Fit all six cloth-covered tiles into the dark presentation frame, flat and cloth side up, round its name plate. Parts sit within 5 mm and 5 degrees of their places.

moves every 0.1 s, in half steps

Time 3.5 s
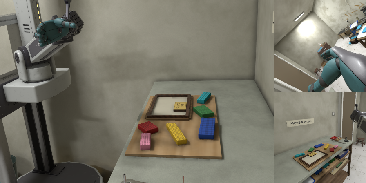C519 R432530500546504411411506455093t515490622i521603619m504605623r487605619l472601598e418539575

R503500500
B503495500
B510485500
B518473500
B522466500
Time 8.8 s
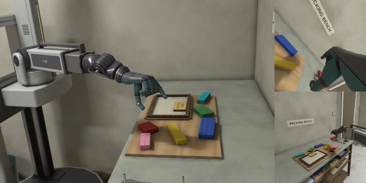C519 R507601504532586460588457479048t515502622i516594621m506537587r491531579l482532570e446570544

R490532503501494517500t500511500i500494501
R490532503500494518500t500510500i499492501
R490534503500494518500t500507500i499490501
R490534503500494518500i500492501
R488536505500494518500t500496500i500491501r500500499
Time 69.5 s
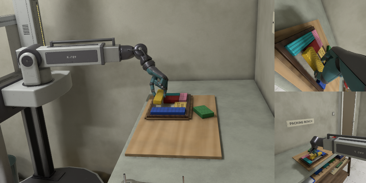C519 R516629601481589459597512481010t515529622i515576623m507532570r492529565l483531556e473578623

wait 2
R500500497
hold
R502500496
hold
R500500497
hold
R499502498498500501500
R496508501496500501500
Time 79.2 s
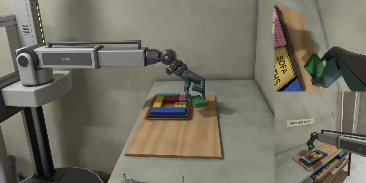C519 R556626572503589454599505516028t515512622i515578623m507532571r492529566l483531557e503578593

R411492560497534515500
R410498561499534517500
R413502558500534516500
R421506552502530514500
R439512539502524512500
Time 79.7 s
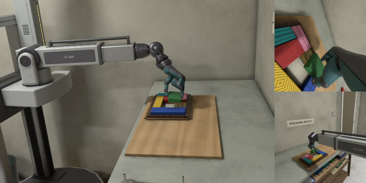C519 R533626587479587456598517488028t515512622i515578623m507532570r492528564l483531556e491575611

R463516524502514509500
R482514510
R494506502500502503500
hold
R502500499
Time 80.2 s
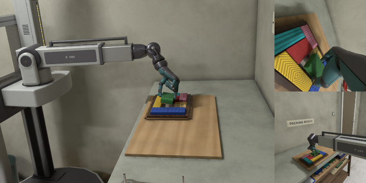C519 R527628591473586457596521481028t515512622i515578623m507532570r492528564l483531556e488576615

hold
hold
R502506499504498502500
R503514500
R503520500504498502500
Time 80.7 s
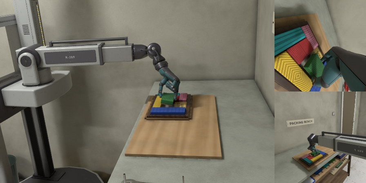C519 R528629591473587459596522482028t515512622i515578623m507532570r492528564l483531556e489577615

R502522499
R500524497
R500522497
hold
R500504500t500521496
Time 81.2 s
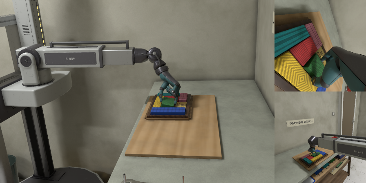C519 R528635591472587459596522483028t515512622i515578623m507532570r492528564l483531556e489581614

hold
hold
Rt500516497i503483498
Rt500506500i501494500
Rt500499500i500501500r501500500
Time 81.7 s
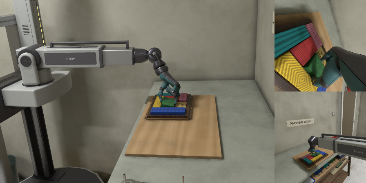C519 R528635591472587459596522483030t515511623i515579623m507532570r492528564l483531556e489581614

Rr500500501
Rt500499500r499500500
Ri499500500r499500500
Rt500497500i500502500
Rt500494499i500508499m500501505r500500503l500499504
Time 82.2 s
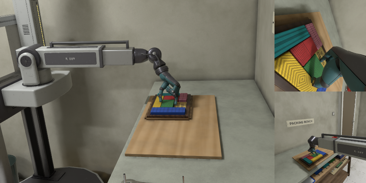C519 R528635591473587459596522483034t515508623i514581623m507532570r492528565l483531556e489581614

R500500497t500496499m500501507r500501506l500500504
Rm500502509l499500507
Rm500503509r499503506l500500507
Rt500501500i501501500m500503508r499501504l500500507
Rm500502507l500500505
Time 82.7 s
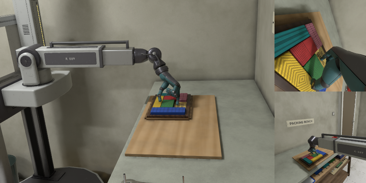C519 R528635591473587459596522483042t515505622i515588622m507536583r491530574l482531566e489581614

Rr500501503l500501504
Ri500501500r500501503
Rr500501503
Rm500500501l500501502
Rl500501502
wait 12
R502496499
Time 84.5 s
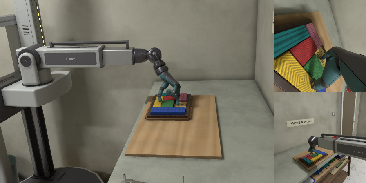C519 R528635591473587459596522483042t515506622i515589622m507536587r491532578l482532570e489581614

R502482499
R499464498
R493444498500500497500
R484430500499498493500
R468422506500496487500
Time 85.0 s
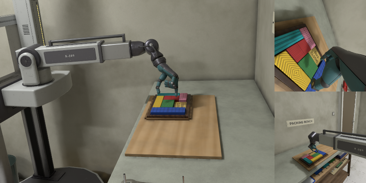C519 R526622592476588459597519484042t515506622i515590622m507536587r491532578l482532570e487573614

R454422510497496481500
R445430510497496479500
R447440508497496479500
R457454505499496483500
R471468503498496488500
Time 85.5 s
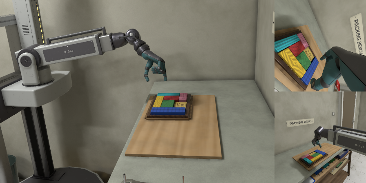C519 R514606594493590457599502488042t515506622i515590622m507536587r491532578l482532570e466562617

R486484502
hold
hold
hold
hold
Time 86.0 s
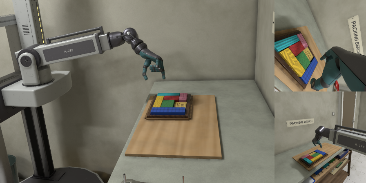C519 R513604594494590456599500488042t515506622i515590622m507536587r491532578l482532570e463561617

hold
hold
hold
hold
hold
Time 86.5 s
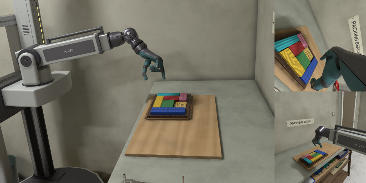C519 R513605594494590456599501488042t515506622i515590622m507536587r491532578l482532570e463561617

done
